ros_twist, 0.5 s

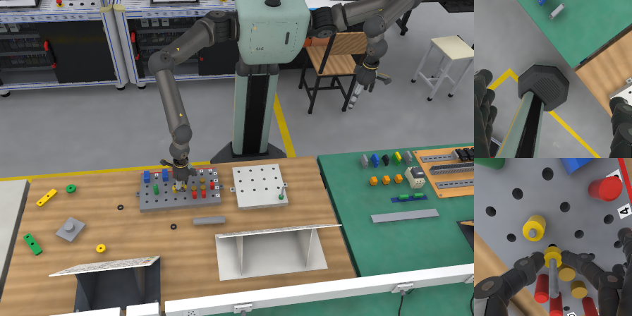R 583 -428 64, 0 0 -100, -91 42 0, 15, tips 0 -17 144, 23 78 145, 0 15 146, -23 78 145. L 404 328 354, 0 0 -100, 72 -69 0, 126, tips 0 76 145, 23 -74 147, 0 -74 147, -23 -74 147. Base. Camera 1535 -375 1379, -63 11 -77, 13 99 4

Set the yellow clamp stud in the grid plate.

right_twist: {linear: {x: 0.001, y: 0.003, z: -0.023}, angular: {x: 0.00, y: 0.00, z: 0.00}}
right_gripper: {position: 0.000}
right_thumb: {thumb_x: 0.000, thumb_y: 0.000, thumb_z: 0.000}
right_index: {index_x: 0.000, index_y: 0.000, index_z: 0.000}
right_middle: {middle_x: 0.000, middle_y: 0.000, middle_z: 0.000}
right_ring: {ring_x: 0.000, ring_y: 0.000, ring_z: 0.000}
left_twist: {linear: {x: 0.000, y: 0.000, z: 0.000}, angular: {x: 0.00, y: 0.00, z: 0.00}}
left_gripper: {position: 0.126}
left_thumb: {thumb_x: 0.000, thumb_y: 0.000, thumb_z: 0.000}
left_index: {index_x: 0.000, index_y: 0.000, index_z: 0.000}
left_middle: {middle_x: 0.000, middle_y: 0.000, middle_z: 0.000}
left_ring: {ring_x: 0.000, ring_y: 0.000, ring_z: 0.000}
cmd_vel: {linear: {x: 0.000, y: 0.000}, angular: {z: 0.000}}
